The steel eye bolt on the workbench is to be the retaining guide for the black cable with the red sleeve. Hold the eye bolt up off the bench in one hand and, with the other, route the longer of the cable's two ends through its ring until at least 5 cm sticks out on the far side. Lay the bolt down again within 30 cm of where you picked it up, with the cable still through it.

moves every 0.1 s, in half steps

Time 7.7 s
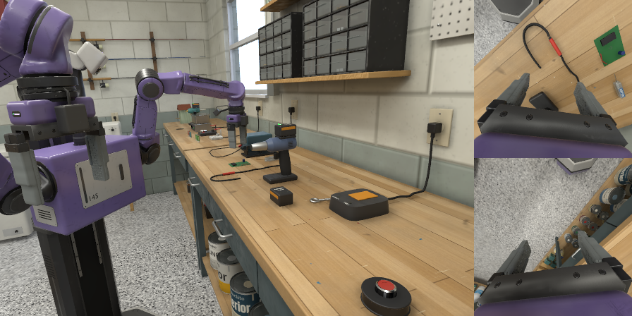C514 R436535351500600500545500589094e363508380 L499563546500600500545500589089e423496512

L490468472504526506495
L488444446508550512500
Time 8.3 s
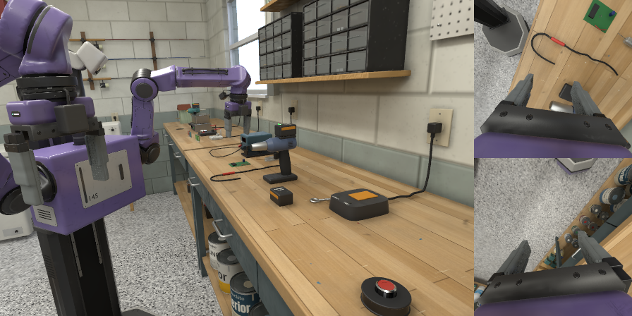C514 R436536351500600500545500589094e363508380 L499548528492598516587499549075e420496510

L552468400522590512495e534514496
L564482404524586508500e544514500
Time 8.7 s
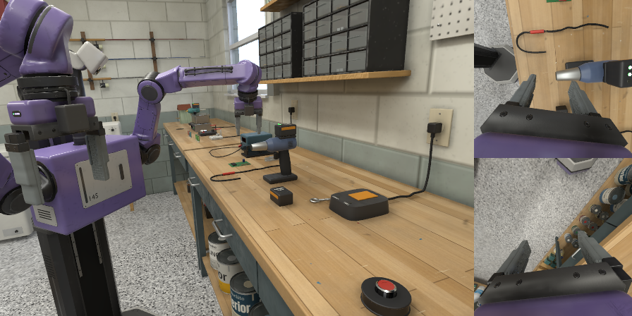C514 R436535351500600500545500589094e363508380 L511545511500595532600501499065e427499509

L590516408522582496495e556534488
L594528412520580492500
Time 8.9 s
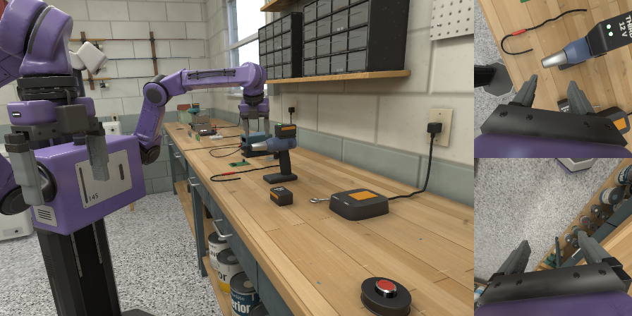C514 R436536351500600500545500589094e363508380 L516546505507593537598501480060e432502508

L596536416520578490495
L598544420518576488500
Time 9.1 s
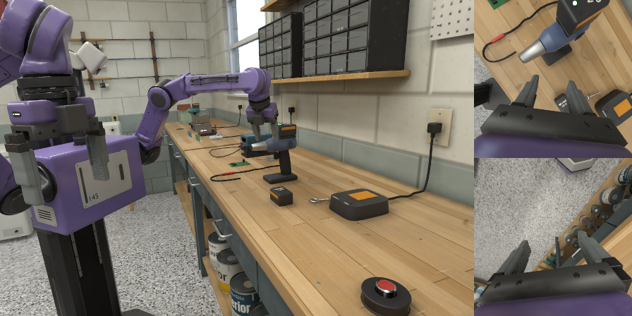C514 R436536351500600500545500589094e363508380 L525549498518590539591500458055e437506506

L596550422518576486495
L594556426516574484500
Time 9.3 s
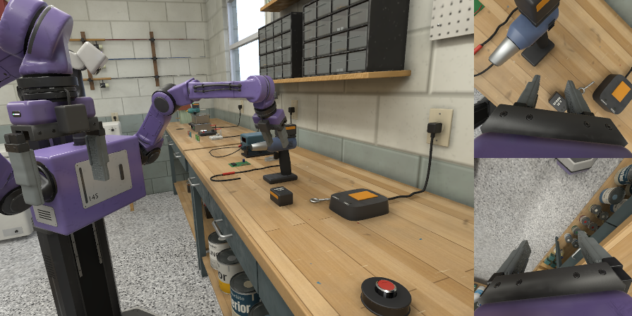C514 R436536351500600500545500589094e363508380 L535554489533586538575501434050e440510504

L592560428514572482500
L588564434510570482500
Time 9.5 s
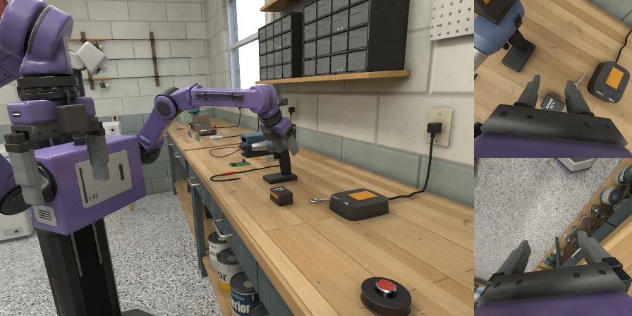C514 R436536351500600500545500589094e363508380 L543559483544583534559501419050e443513502

L584568438508570480500
L578574444506568480500
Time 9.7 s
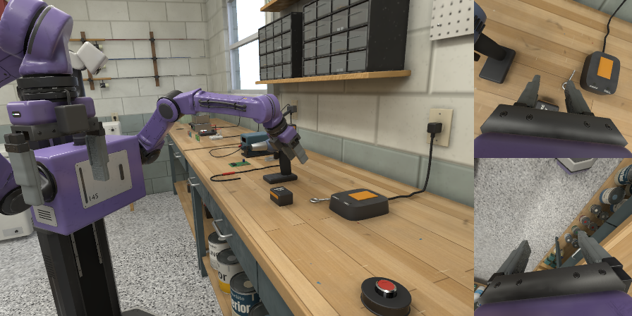C514 R436536351500600500545500589094e363508380 L548563479552581528546501411050e445515501

L572578446506568480500
L562576454504556482500
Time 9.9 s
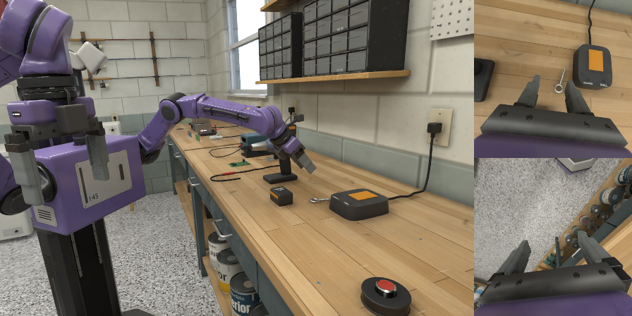C514 R436535351500600500545500589094e363508380 L556572473563576515522501403050e447517501

L552572464502540486500
L538556476500522492500
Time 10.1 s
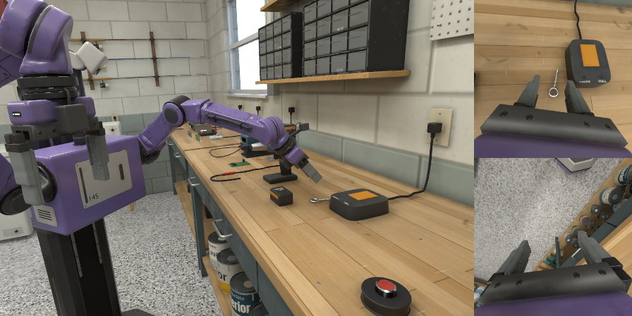C514 R436535351500600500545500589094e363508380 L561578469567574508511501401050e449520501

L524540486
L512522494
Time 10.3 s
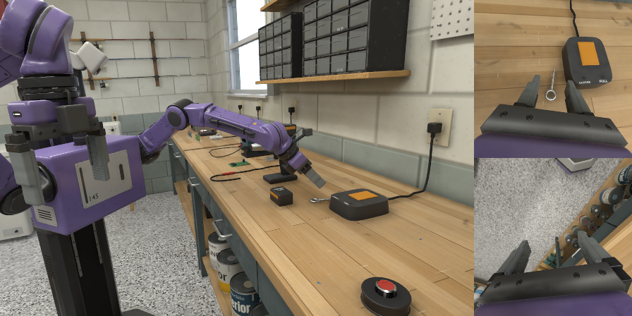C514 R436536351500600500545500589094e363508380 L563581468567573507509501400050e451523501

hold
hold
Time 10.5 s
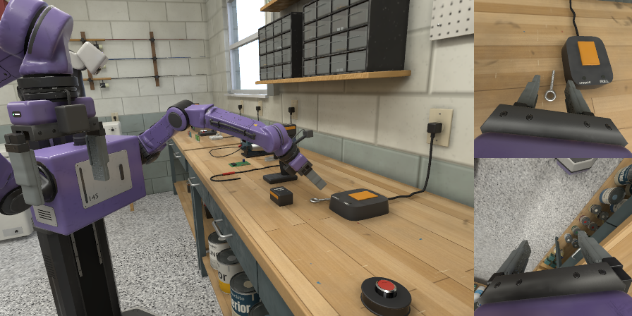C514 R436535351500600500545500589094e363508380 L563582468568573506509501400050e452524501

L500502502
hold
hold
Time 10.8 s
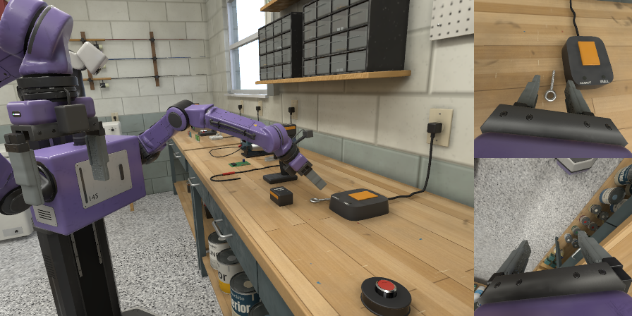C514 R436535351500600500545500589094e363508380 L563582468568573506509500400050e452524501

hold
L510510502498500500470
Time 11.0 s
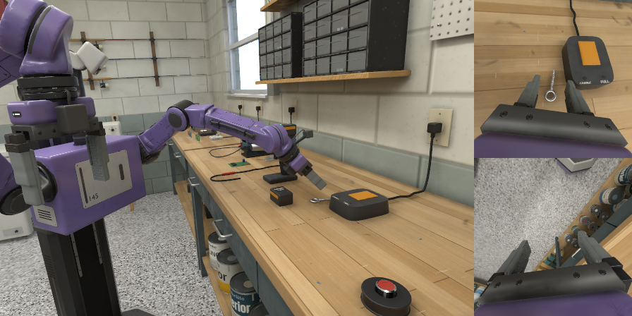C514 R436536351500600500545500589094e363508380 L563582468568573506509500400050e452524501

L522524502
L528544502
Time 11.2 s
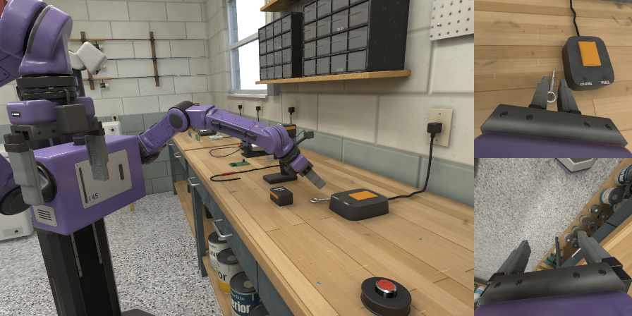C514 R436535351500600500545500589094e363508380 L564583468568573506509500400020e453525501

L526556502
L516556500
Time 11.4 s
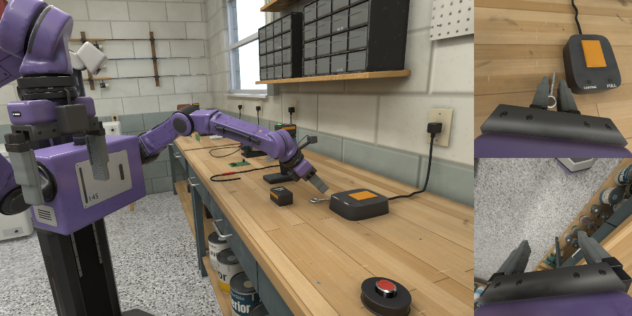C514 R436535351500600500545500589094e363508380 L566587468568573506509500400020e456529501

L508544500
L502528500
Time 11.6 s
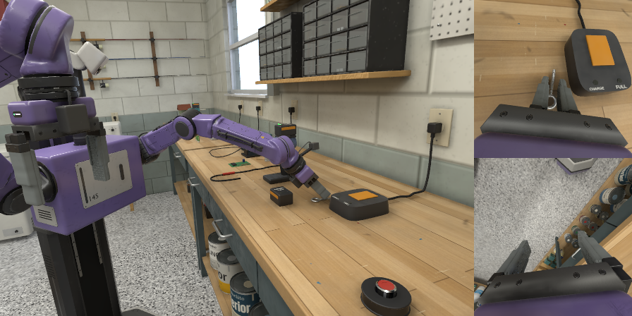C514 R437536351500600500545500589094e363508380 L568593468568573506509500400020e457532501

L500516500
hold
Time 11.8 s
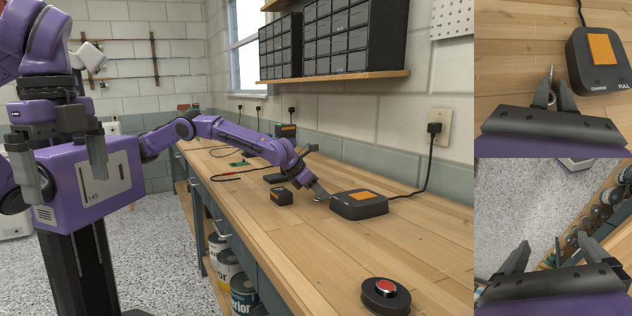C514 R436535351500600500545500589094e363508380 L568593469568573506509500400020e457533500

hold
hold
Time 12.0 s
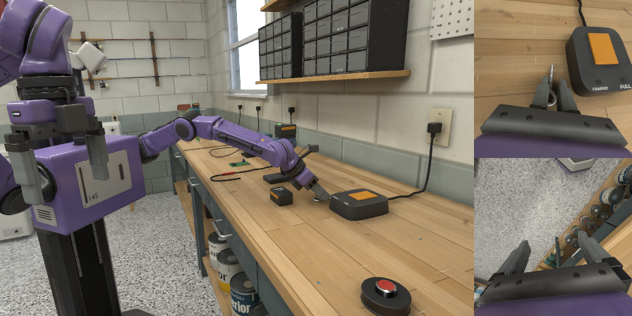C514 R436535351500600500545500589094e363508380 L568594469568573506509500400021e457533500

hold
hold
